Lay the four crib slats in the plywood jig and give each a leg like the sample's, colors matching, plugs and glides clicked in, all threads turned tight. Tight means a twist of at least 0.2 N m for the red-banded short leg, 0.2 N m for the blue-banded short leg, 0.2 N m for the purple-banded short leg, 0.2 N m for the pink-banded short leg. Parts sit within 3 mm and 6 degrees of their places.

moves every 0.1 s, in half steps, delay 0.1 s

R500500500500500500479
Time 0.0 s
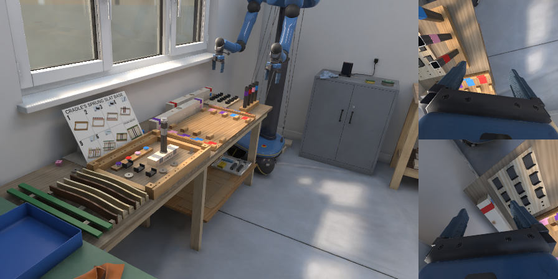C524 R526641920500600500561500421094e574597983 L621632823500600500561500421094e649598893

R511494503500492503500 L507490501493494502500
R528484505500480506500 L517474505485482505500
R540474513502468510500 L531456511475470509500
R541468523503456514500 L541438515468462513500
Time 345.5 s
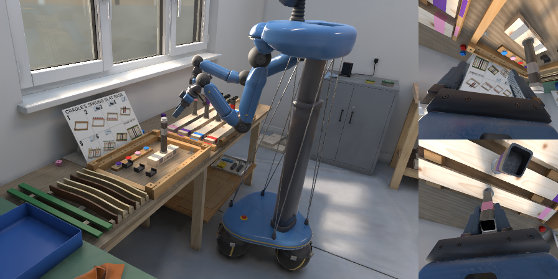C524 R487653762500600500505500400029e564611747 L464645659442582503495500400094e555653655

R500500500500612500500
R500500500500612500500
R500500500500612500500
R500500500500612500500
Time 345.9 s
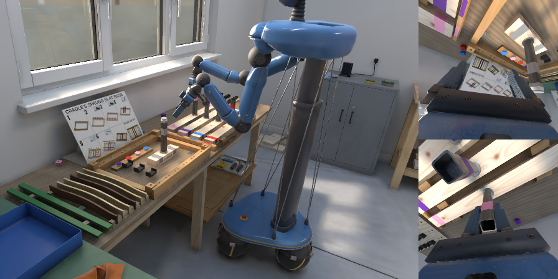C524 R487653762500600500421500439029e564611747 L464645659442582503495500400094e555653655

R500500500500610500500
R500500500500610500500
R500500500500612500500
R500500500500612500500
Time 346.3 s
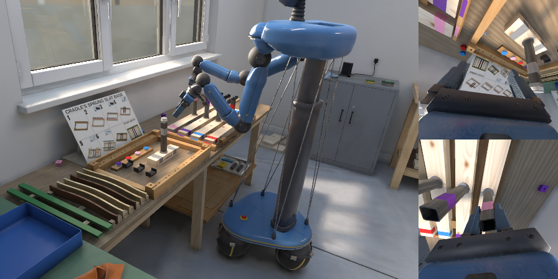C524 R487653762500600500402500520029e564611747 L464645659442582503495500400094e555653655

R498500501500612500500
R498500501500612500500
R500500500501612502500
R500500500501612502500
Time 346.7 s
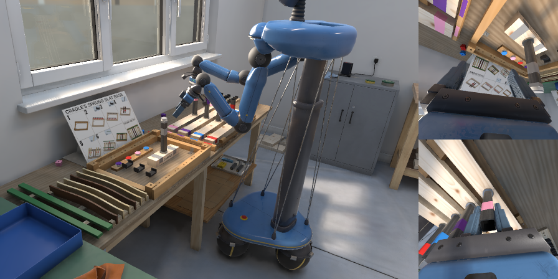C524 R487653762500600500451500587029e564611747 L464645659442582503495500400094e555653655

R498500501500586500514
R498500501500542500500
hold
hold
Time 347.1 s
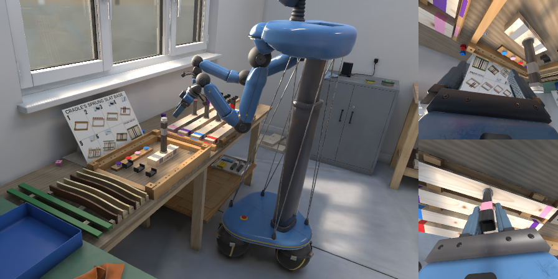C524 R487653762500600500500500600040e564611747 L464645659442582503495500400094e555653655

hold
hold
R502498499500474500500
R501500502500428500500
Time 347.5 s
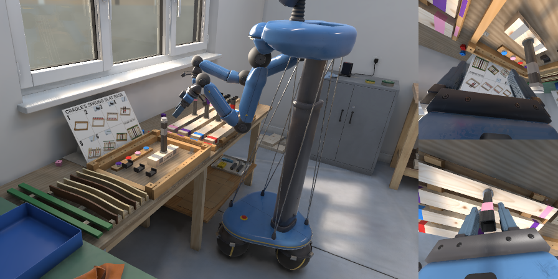C524 R487653762500600500496500600043e564611747 L464645659442582503495500400094e555653655

R501500502500398500500
R501500502500390500500
R500498500500388500500
R500498500500388500500
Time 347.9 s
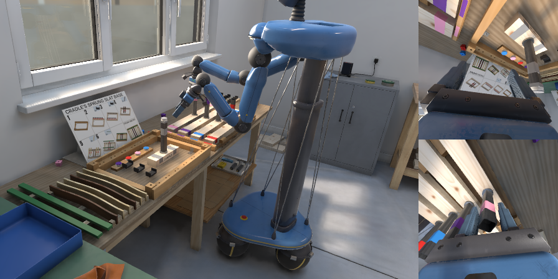C524 R487653762500600500436500577043e564611747 L464645659442582503495500400094e555653655

R502500499500388500500
R502500499500388500500
R500500500500388500500
R500498500500388500500
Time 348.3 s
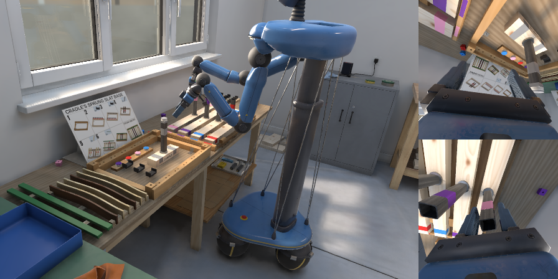C524 R487653762500600500400500492043e564611747 L464645659442582503495500400094e555653655

R500498500500388500500
R500500500500388500500
R500500500500390500500
R500500500500390500500
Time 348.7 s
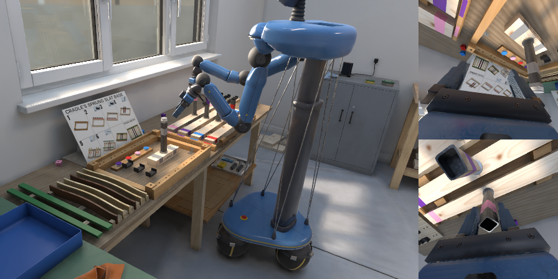C524 R487653762500600500441500419043e564611747 L464645659442582503495500400094e555653655

R500500500500388500500
R502498499500388500500
R502498499500388500500
R500500500500388500500
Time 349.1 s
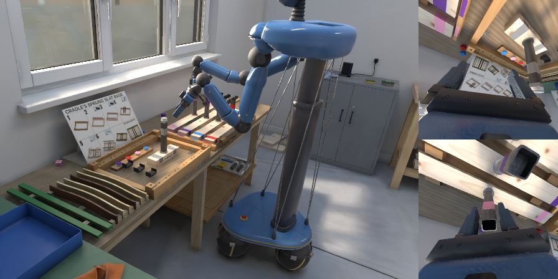C524 R487653762500600500522500403043e564611747 L464645659442582503495500400094e555653655

R500500500500388500500
R500498500500388500500
R500500500500388500500
R500500500500388500500
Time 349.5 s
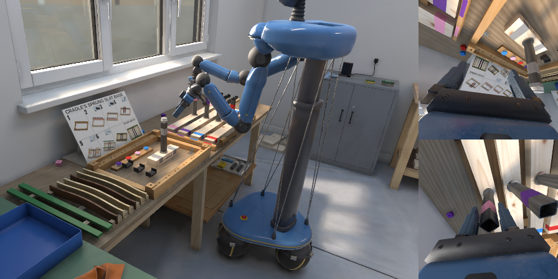C524 R487653762500600499588500453043e564611747 L464645659442582503495500400094e555653655

R502500499500414500500
R502498499500460500500
hold
hold
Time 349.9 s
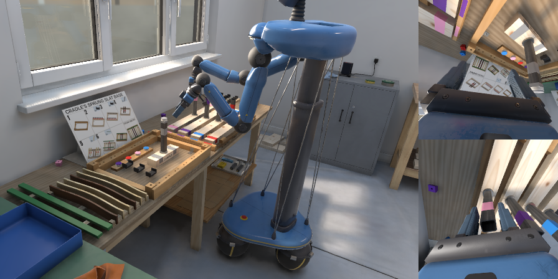C524 R487653762500600499600500501043e564611747 L464645659442582503495500400094e555653655

R500500500
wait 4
R501498497500502500460
R501498497500502500460
R502498499500502500460
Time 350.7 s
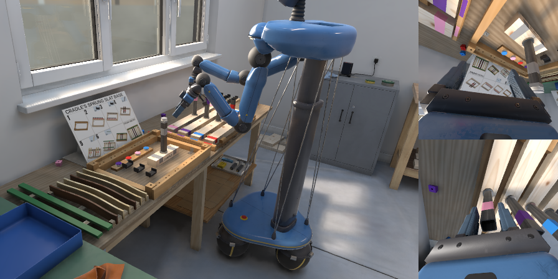C524 R487653761500600499600500500043e564611747 L464645659442582503495500400094e555653655

R500500500500500500463
R500500500
hold
R500500500500508500500
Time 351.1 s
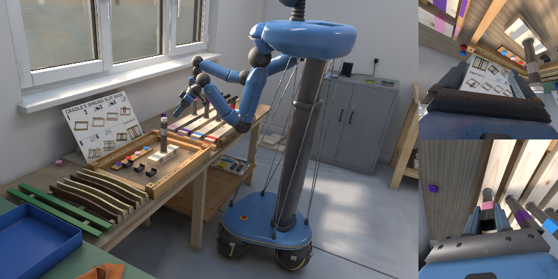C524 R487653761500600500600500500029e564611747 L464645659442582503495500400094e555653655

R500500500500548500500
R500500500500590500500
R500500500500608500500
R500500500500610500500
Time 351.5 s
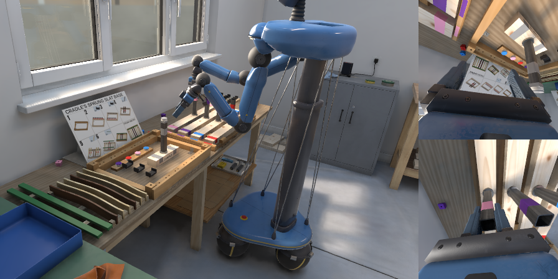C524 R487653761500600499589500455029e564611747 L464645659442582503495500400094e555653655

R500500500500612500500
R500500500500612500500
R500500500500610500500
R500500500500612500500
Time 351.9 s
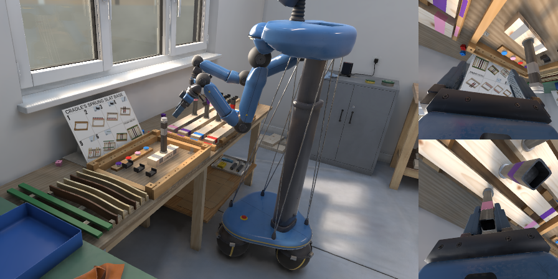C524 R487653761500600500525500403029e564611747 L464645659442582503495500400094e555653655

R500500500500612500500
R500500500500612500500
R500500500500612500500
R502500499500612500500
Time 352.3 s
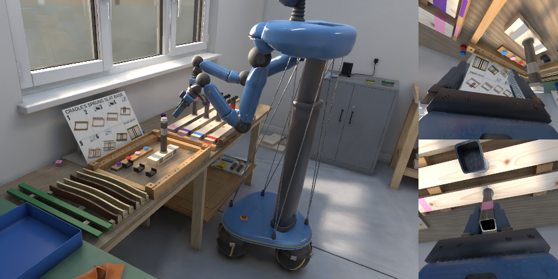C524 R487653762500600500453500412029e564611747 L464645659442582503495500400094e555653655

R502500499500612500500
R500500500500610500500
R500500500500610500500
R500500500500612500500
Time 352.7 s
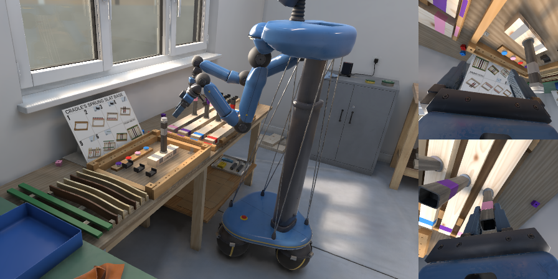C524 R487653762500600500401500488029e564612747 L464645659442582503495500400094e555653655

R500500500500612500500
R500500500500612500500
R500500500500612500500
R500500500500612500500
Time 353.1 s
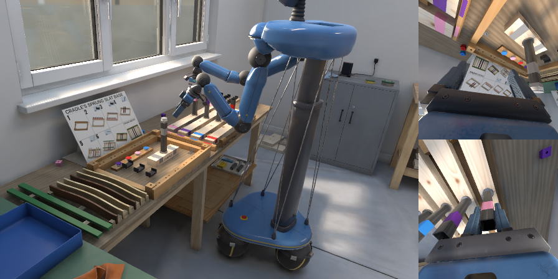C524 R487653762500600500426500567029e564611747 L464645659442582503495500400094e555653655

R500500500500612500500
R500500500500604500514
R500500500500564500500
R500500500500522500500
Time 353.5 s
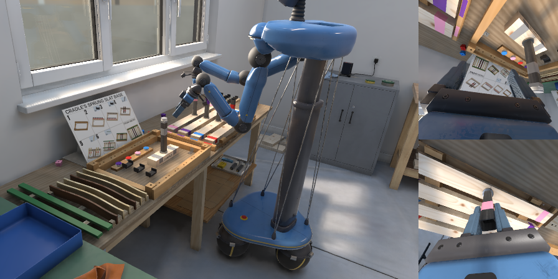C524 R487653762500600500495500600030e564611747 L464645659442582503495500400094e555653655

hold
R500500500500492500500
R500500500500452500500
R500500500500410500500
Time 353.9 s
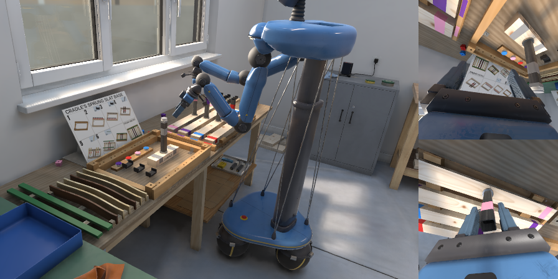C524 R487653762501600500492500600043e564611747 L464645659442582503495500400094e555653655

R502498499500392500500
R502498499500388500500
R500500500498388501500
R500500500498388501500
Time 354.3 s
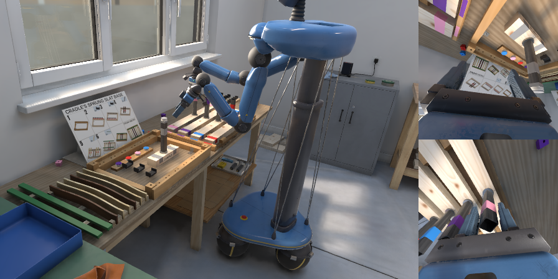C524 R487653761500600500421500562043e564611747 L464645659442582503495500400094e555653655

R500500500500388500500
R500500500500388500500
R500498500500388500500
R500498500500388500500
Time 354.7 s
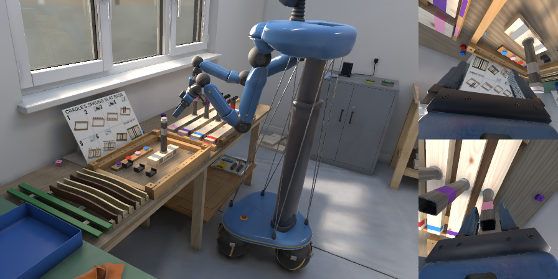C524 R487653762500600500402500481043e564611747 L464645659442582503495500400094e555653655

R500500500500388500500
R502500499500388500500
R502500499500390500500
R500498500500390500500
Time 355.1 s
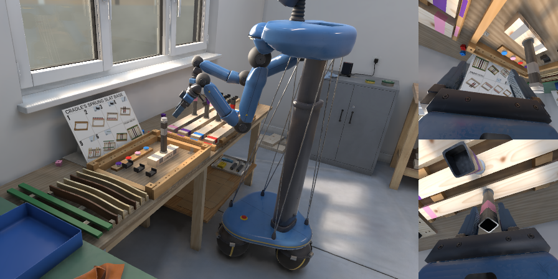C524 R487653762500600500441500419043e564611747 L464645659442582503495500400094e555653655

R500498500500388500500
R500500500500388500500
R500500500500388500500
R500498500500388500500
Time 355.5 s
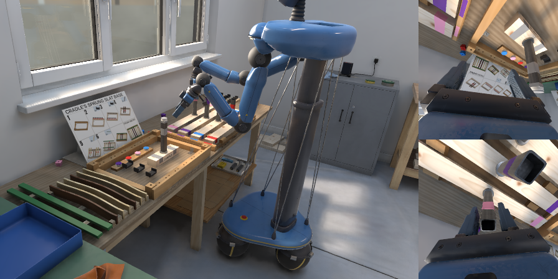C524 R487653761500600500522500403043e564611747 L464645659442582503495500400094e555653655

R502500499500388500500
R502500499500388500500
R500500500500388500500
R500498500500396500500
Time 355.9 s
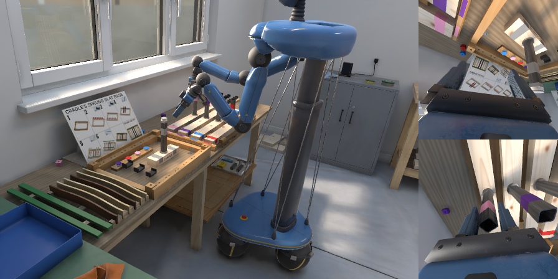C524 R487653761500600500588500453043e564611747 L464645659442582503495500400094e555653655

R500500500500436500500
R500500500500478500500
hold
hold
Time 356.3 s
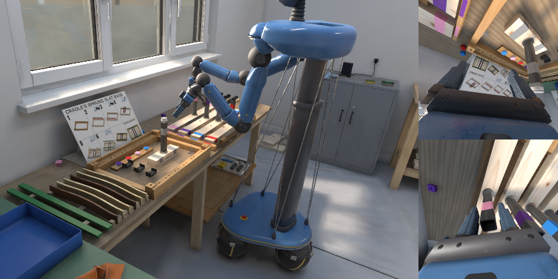C524 R487653761501600500600499502043e564611747 L464645659442582503495500400094e555653655

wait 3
R500500500500500500460
R500500500500500500460
R502498499500500500460
hold
hold
R500500500500500500470
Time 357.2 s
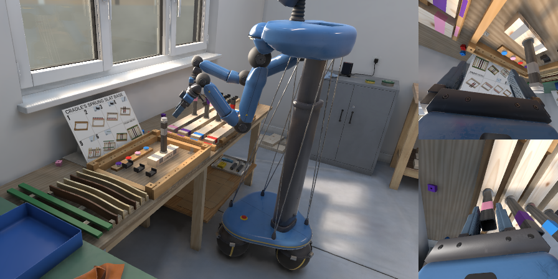C524 R487653761501600500600499502030e564611747 L464645659442582503495500400094e555653655

hold
hold
R500500500500526500500
R500500500500572500500
R500500500501604502500
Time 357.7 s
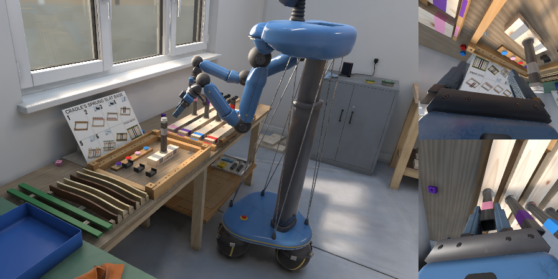C524 R487653761501600500600499494029e564611747 L464645659442582503495500400094e555653655

R500500500502612499500
R500500500502612499500
R501500502502614499500
R501500502502614499500
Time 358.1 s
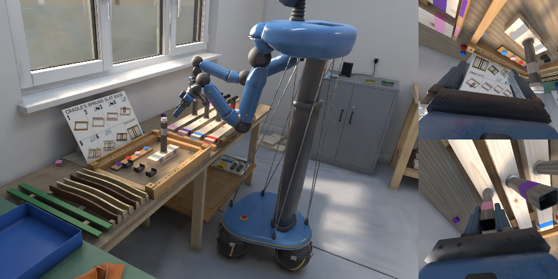C524 R487653761500600499563499423029e564611747 L464645659442582503495500400094e555653655

R501500502502614499500
R503500501502614499500
R503500501501612497500
R503500501501612497500
